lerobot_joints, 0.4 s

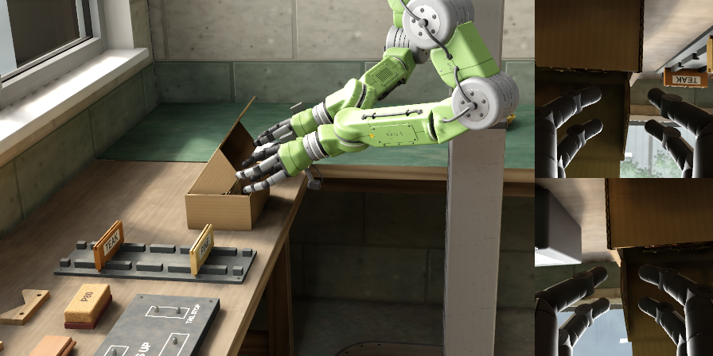R joints -69 -54 48 90 -39 -82 22, 366 -30 127, 88 -1 -47, 3 100 4, 30, tips 18 -23 146, 18 23 146, -18 23 147, -18 -23 146. L joints -28 -51 4 124 110 34 153, 361 170 126, 90 1 -43, -2 100 -2, 45, tips 18 31 147, 18 -30 146, -18 -30 146, -18 31 146. Torso joints 758. Base. Camera -35 1810 745, 20 -92 -35, -98 -19 -5
{"right_j1.pos": -69.2, "right_j2.pos": -54.0, "right_j3.pos": 47.6, "right_j4.pos": 90.2, "right_j5.pos": -38.9, "right_j6.pos": -81.7, "right_j7.pos": 21.6, "right_grip.pos": 24, "right_thumb_x.pos": 18.3, "right_thumb_y.pos": -23.2, "right_thumb_z.pos": 146.1, "right_index_x.pos": 18.4, "right_index_y.pos": 22.8, "right_index_z.pos": 146.3, "right_middle_x.pos": -18.4, "right_middle_y.pos": 23.0, "right_middle_z.pos": 146.5, "right_ring_x.pos": -18.4, "right_ring_y.pos": -23.0, "right_ring_z.pos": 146.5, "left_j1.pos": -28.2, "left_j2.pos": -50.7, "left_j3.pos": 3.7, "left_j4.pos": 124.0, "left_j5.pos": 110.0, "left_j6.pos": 34.2, "left_j7.pos": 153.3, "left_grip.pos": 36, "left_thumb_x.pos": 18.4, "left_thumb_y.pos": 30.6, "left_thumb_z.pos": 146.6, "left_index_x.pos": 18.4, "left_index_y.pos": -30.2, "left_index_z.pos": 146.2, "left_middle_x.pos": -18.4, "left_middle_y.pos": -30.2, "left_middle_z.pos": 146.3, "left_ring_x.pos": -18.4, "left_ring_y.pos": 30.8, "left_ring_z.pos": 146.1, "t1.pos": 758.0, "forward.pos": 0.0, "left.pos": 0.0, "turn_left.pos": 0.0}

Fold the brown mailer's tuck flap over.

{"right_j1.pos": -55.5, "right_j2.pos": -57.2, "right_j3.pos": 43.1, "right_j4.pos": 110.9, "right_j5.pos": -15.0, "right_j6.pos": -83.1, "right_j7.pos": -19.9, "right_grip.pos": 24, "right_thumb_x.pos": 18.3, "right_thumb_y.pos": -23.8, "right_thumb_z.pos": 146.2, "right_index_x.pos": 18.4, "right_index_y.pos": 22.2, "right_index_z.pos": 146.2, "right_middle_x.pos": -18.4, "right_middle_y.pos": 23.4, "right_middle_z.pos": 146.6, "right_ring_x.pos": -18.4, "right_ring_y.pos": -23.6, "right_ring_z.pos": 146.6, "left_j1.pos": -47.7, "left_j2.pos": -58.2, "left_j3.pos": 8.0, "left_j4.pos": 134.4, "left_j5.pos": 109.4, "left_j6.pos": 59.2, "left_j7.pos": 126.9, "left_grip.pos": 36, "left_thumb_x.pos": 18.4, "left_thumb_y.pos": 30.5, "left_thumb_z.pos": 146.7, "left_index_x.pos": 18.4, "left_index_y.pos": -30.3, "left_index_z.pos": 146.0, "left_middle_x.pos": -18.4, "left_middle_y.pos": -30.1, "left_middle_z.pos": 146.2, "left_ring_x.pos": -18.4, "left_ring_y.pos": 30.9, "left_ring_z.pos": 146.1, "t1.pos": 754.8, "forward.pos": -0.1, "left.pos": 0.1, "turn_left.pos": 0.0}
